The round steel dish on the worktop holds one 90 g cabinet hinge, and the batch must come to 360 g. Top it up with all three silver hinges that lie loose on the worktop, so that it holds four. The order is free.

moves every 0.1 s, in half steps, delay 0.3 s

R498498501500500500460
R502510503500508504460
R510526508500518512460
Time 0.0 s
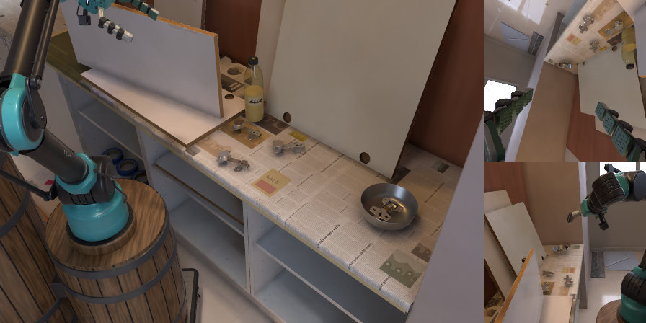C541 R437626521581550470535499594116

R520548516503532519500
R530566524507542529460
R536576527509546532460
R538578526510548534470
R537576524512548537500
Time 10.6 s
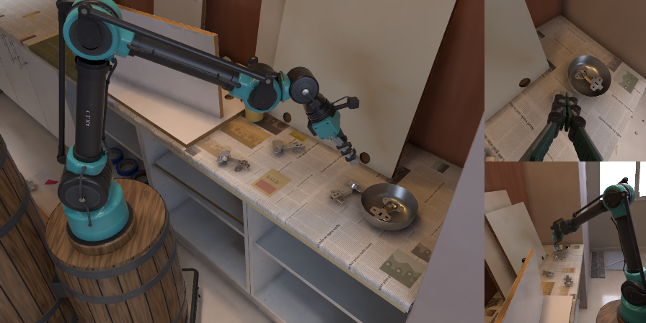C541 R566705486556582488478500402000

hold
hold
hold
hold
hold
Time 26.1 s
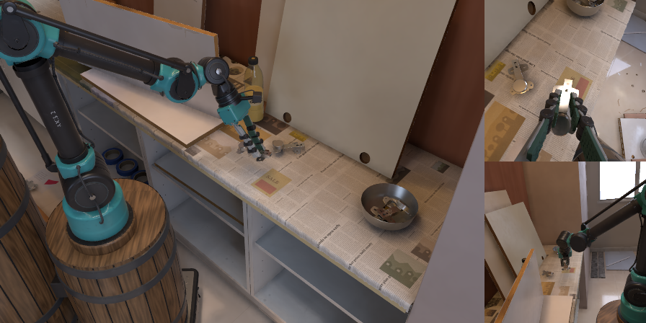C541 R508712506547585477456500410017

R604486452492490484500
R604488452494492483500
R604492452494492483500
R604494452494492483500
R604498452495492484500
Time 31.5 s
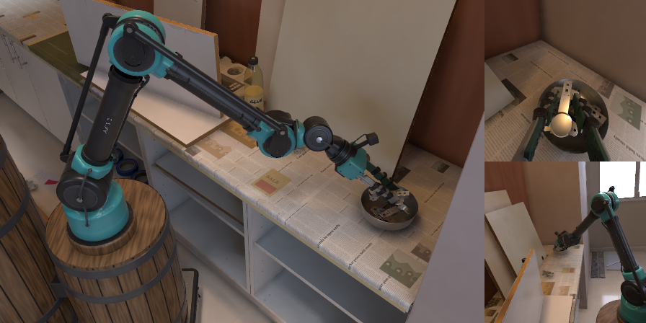C541 R589719469577560480474500403031

hold
hold
R500496500
R502492499499502498500
R502490499498504494500
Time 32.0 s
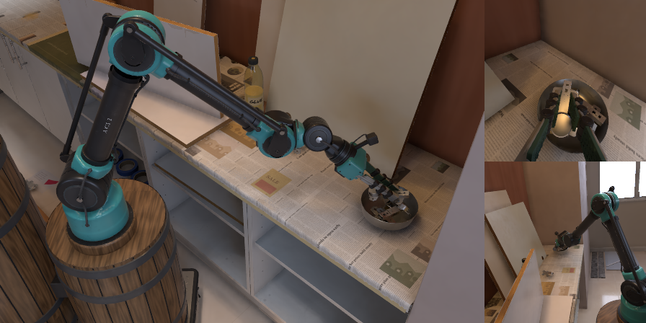C541 R589719469577560480474500403017

R502490496497508492500
R504494495497510492500
R504496495499510491500
R503498498499508491500
R500502500498504494500
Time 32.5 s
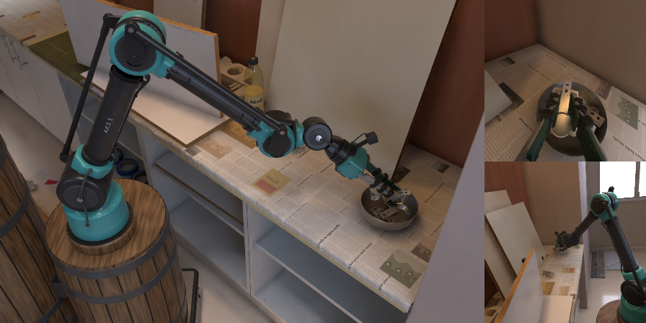C541 R590718468579557475469500405017

R498506501
R498508501
R500510500
R500496500
hold
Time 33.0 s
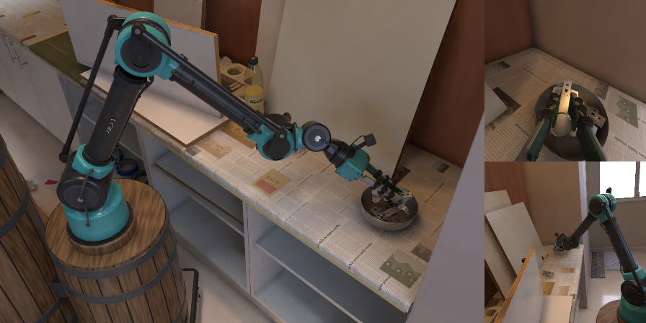C541 R591719467580552471466501406017

hold
hold
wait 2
R497496499500500500514
R497494499
hold
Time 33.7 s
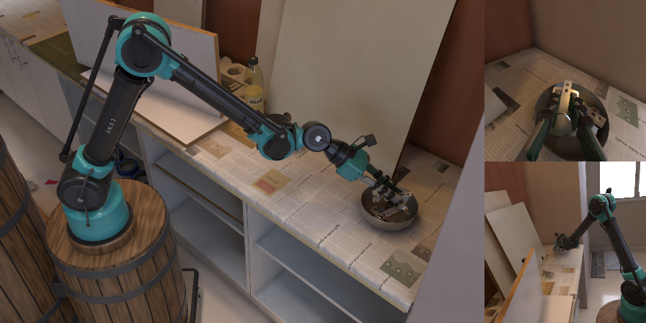C541 R591719467580553472466501406017

R498496501
hold
hold
hold
hold
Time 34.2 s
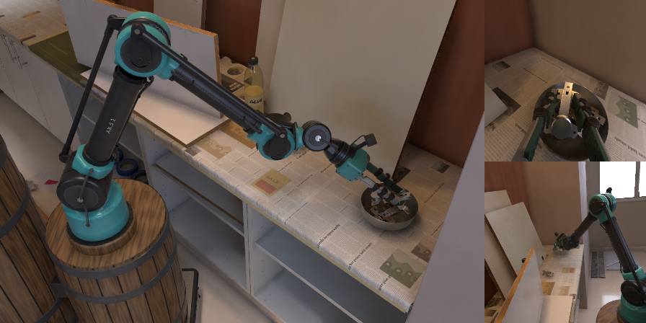C541 R591719467580553472466501406031

R485474507
R470452517501498502500
R450440533503494508500
R437442546503492512515
R427450557504488514500
R424462566505486516500
R423476569505486518500
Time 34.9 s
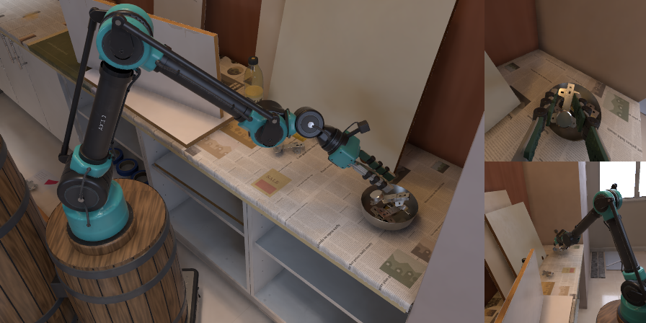C541 R581708474578558475469501405031

R422484572503486519500
R423490573503484519500
R422496574503484519500
R422502574504484521500
R423504576504484521500
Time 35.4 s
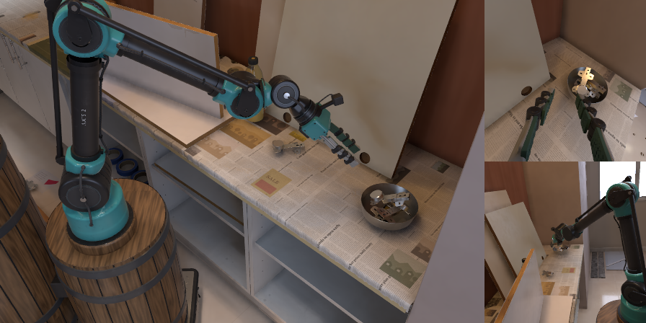C541 R562703492570570487481500402046

R426508577501484521500
R426512577501486521500
R426516577500486519500
R427518575502486518500
R431520571501488516500
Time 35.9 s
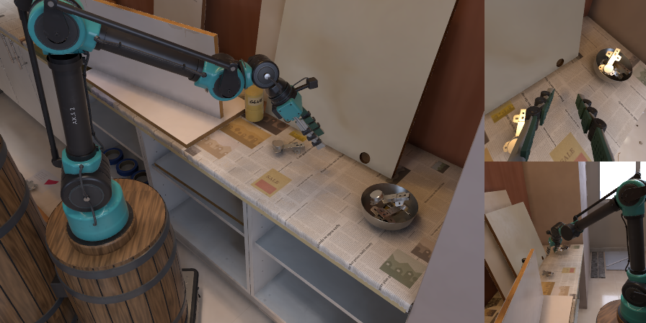C541 R542705512557582497495500400046

R440520562500492512500
R454518551501494509500
R467514538
R481510522
R490504511
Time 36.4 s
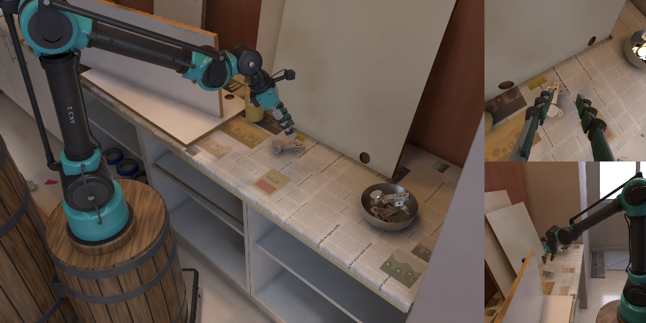C541 R525710530547588501504500400046

hold
hold
hold
hold
hold
R501498497
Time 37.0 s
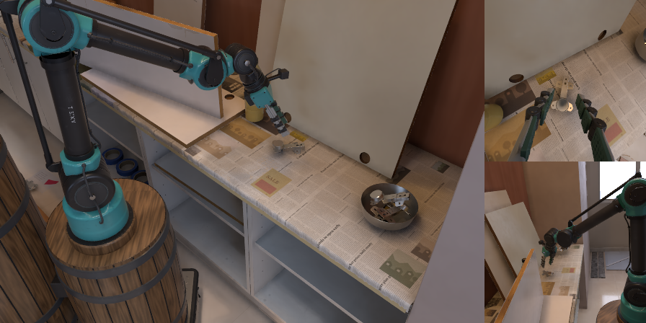C541 R523711533546589502504500400046

hold
R499498498
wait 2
R509524499498498501500
R519550500498496501500
R523562502
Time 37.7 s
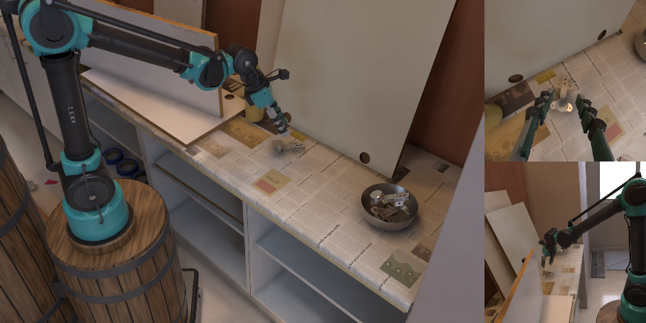C541 R523711533546589502504500400046

R520558501500498500500
R517548501
R513536501501500502460
R507520500501500502460
R502508499500500500460
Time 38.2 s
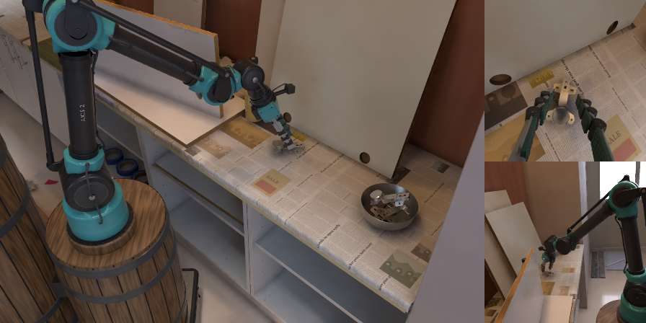C541 R529726533546589503507499400046

hold
R500496500500500500460
R500496500
hold
hold
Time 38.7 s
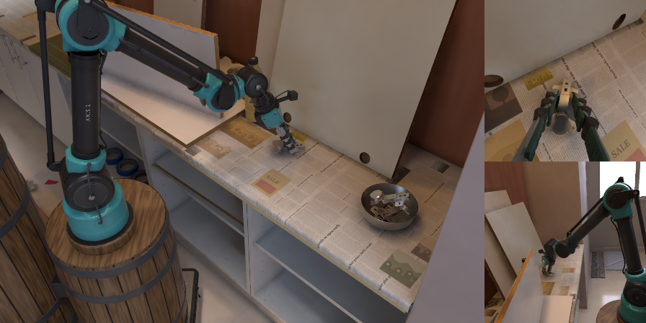C541 R530729533545589503507500400018

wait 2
R500476496
R504452488501500497500
R518434472500500493500
R532428453501502487500
R546432439501502483500
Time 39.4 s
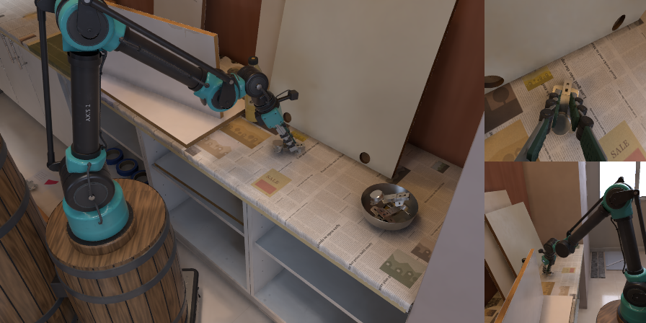C541 R530726532545589503507500400017

R554442429500502481500
R560454423500502481500
R562460422501502480500
R563468421500502478500
R565474420500504478500
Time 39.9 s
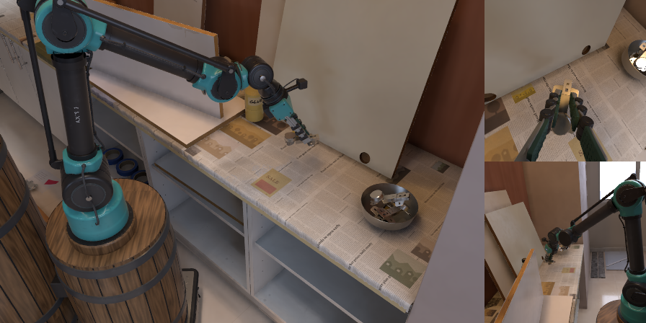C541 R541710518556583503506500400017

R567480419499504479500
R567482419500502481500
R567486419500502481500
R567492416500502481500
R566496417500502481500
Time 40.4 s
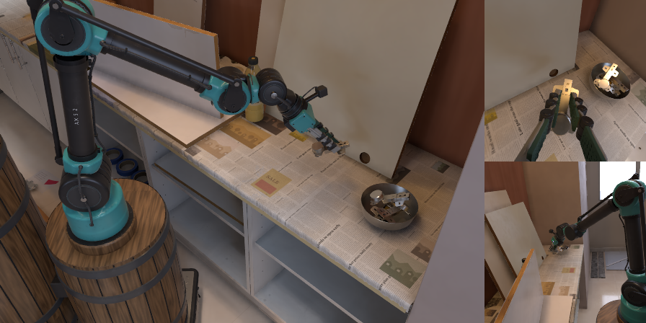C541 R558703496569572502504500400017

R567500419499502484500
R561506425499504487500
R554512432501502490500
R542514447500502493500
R530512462
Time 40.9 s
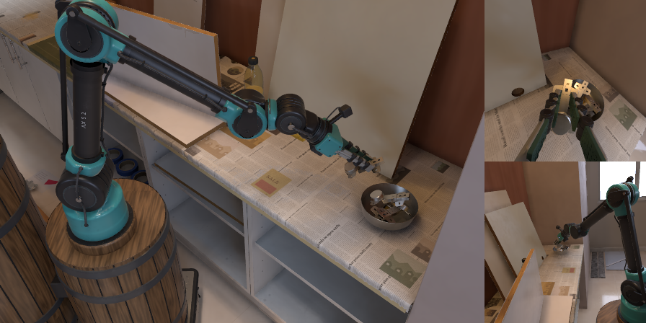C541 R576703474579561501502499400017

R516508480
R506502491
R499498498
hold
hold
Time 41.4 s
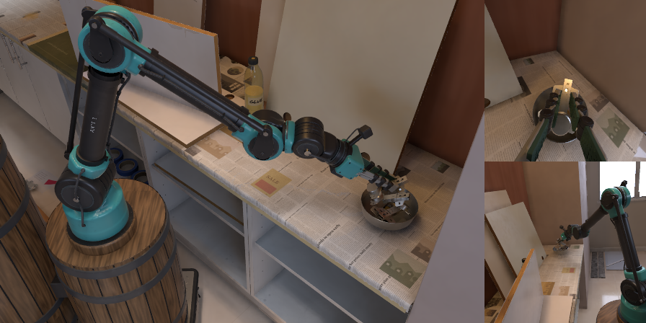C541 R585706463582558501501499400017

hold
hold
hold
R498496504
hold
R497496502
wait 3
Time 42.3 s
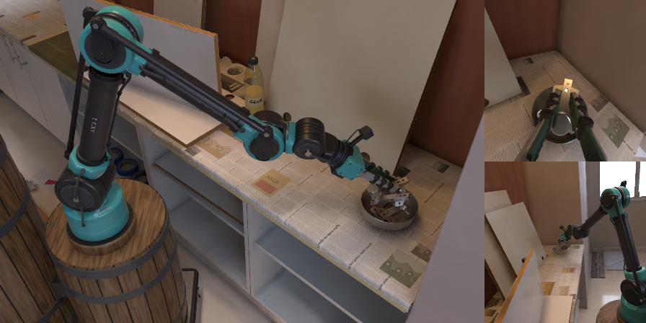C541 R585706464582558500501499400017

R499500498501500497500
R501504497
R501508497
R501508497
R499508498
R498506501
R498506501
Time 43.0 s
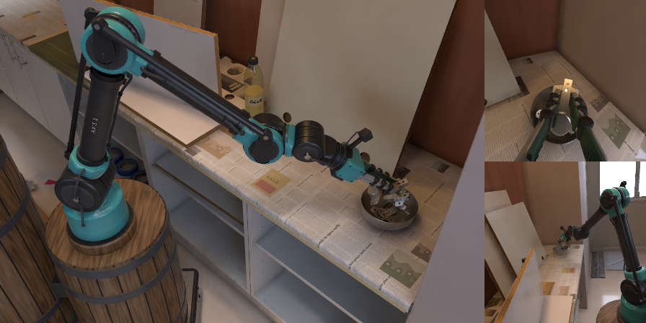C541 R585708463582557501501499400017

R498508501
R498508501
R498508501
R498508501
R498508501
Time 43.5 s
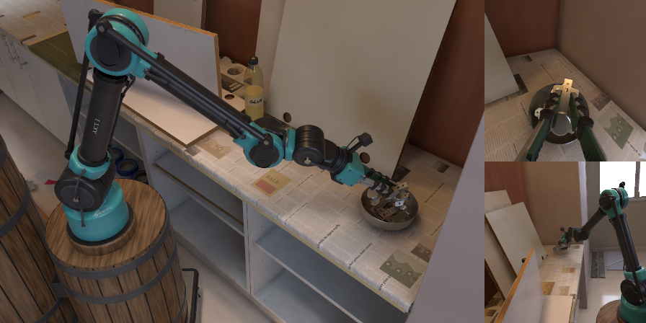C541 R585711463582557501501499400017

R498508501
R498508501
R498508501
R498508501
R497508499
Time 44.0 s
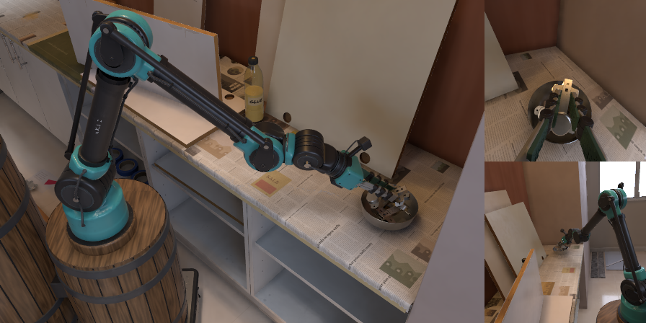C541 R585714463582557501501499400017

R497506499
R498506501
R498508501
R498510501
R498496501
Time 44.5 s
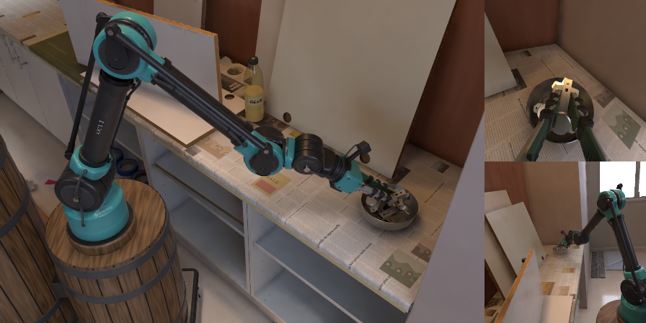C541 R585717463582557501501499400017

hold
R501496502
hold
hold
hold
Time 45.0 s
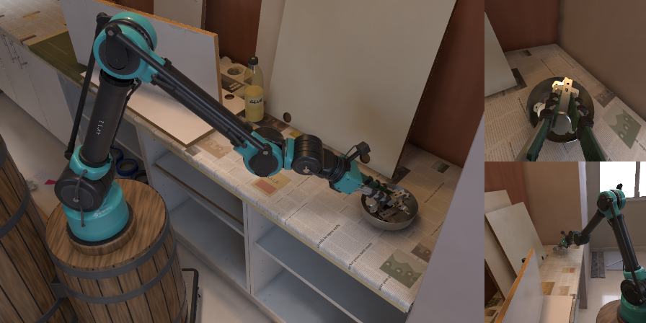C541 R585717463582557501501499400017

R498496501500500500514
hold
hold
hold
hold
hold
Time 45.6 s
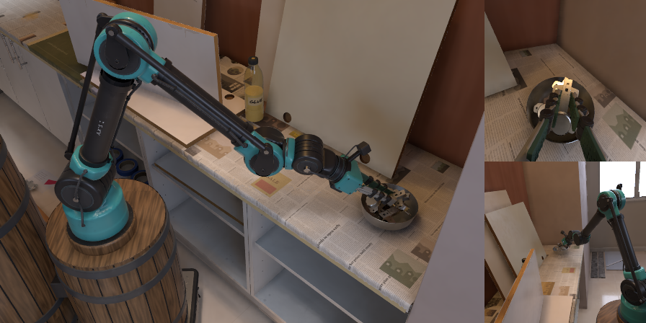C541 R585717463582557501501499400017

R498496501
hold
hold
hold
R488472500
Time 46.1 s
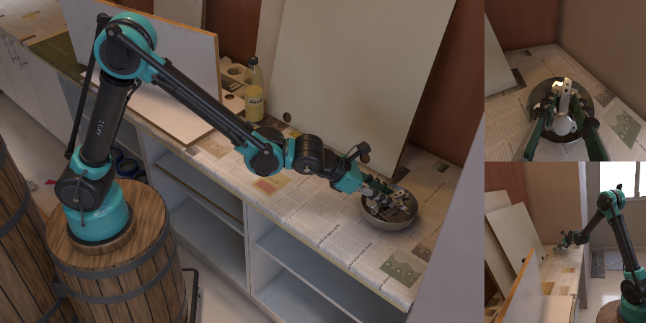C541 R585717463582557501501499400031

R476446499500500500540
R468430499500500507540
R472426501500500514540
R477428501499500524540
R479432501501500531540
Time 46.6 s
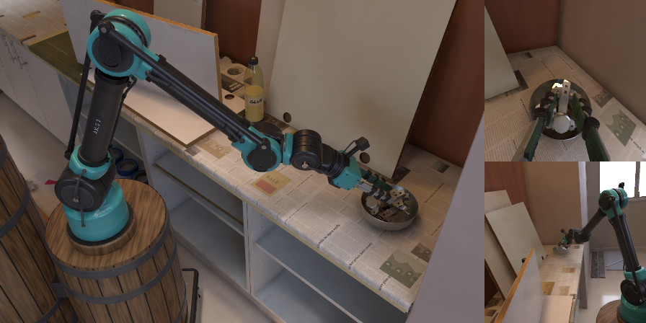C541 R582710463582558501501499400031

R481436500501500531540
R484440501498500527540
R488452500498500523540
R491464501499500517533
R496480500
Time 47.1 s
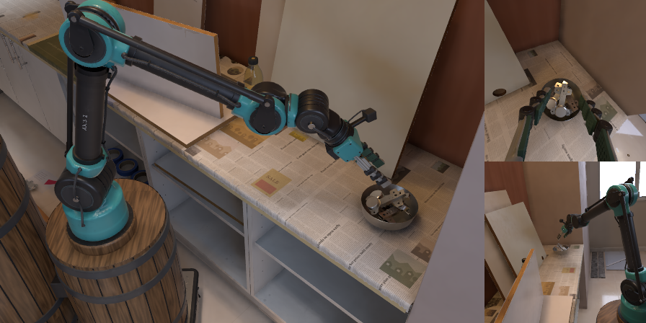C541 R576693463565576501501500400073

hold
hold
hold
hold
hold
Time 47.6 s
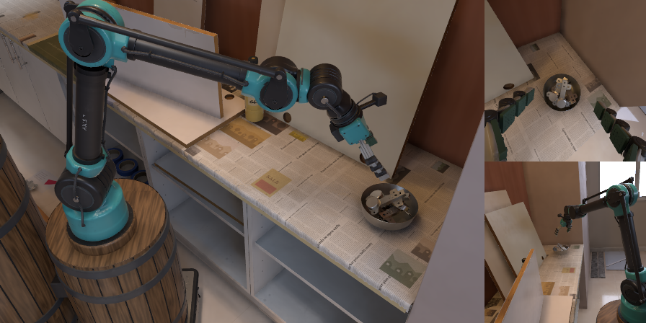C541 R575687463557582501501500400112

R499498498
hold
hold
hold
hold
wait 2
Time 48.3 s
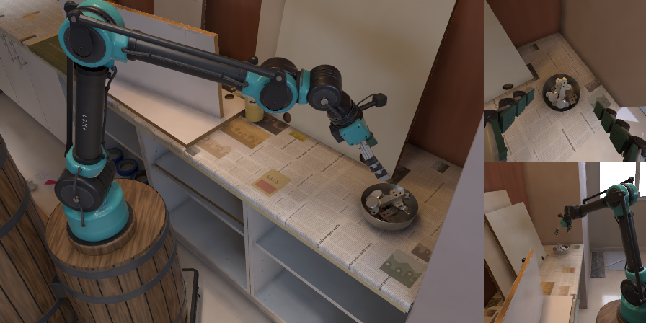C541 R575687462557582501501500400112

hold
hold
hold
hold
hold
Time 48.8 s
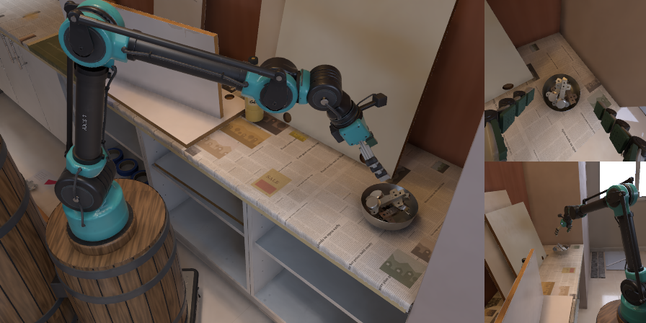C541 R575687462557582501501500400112

done
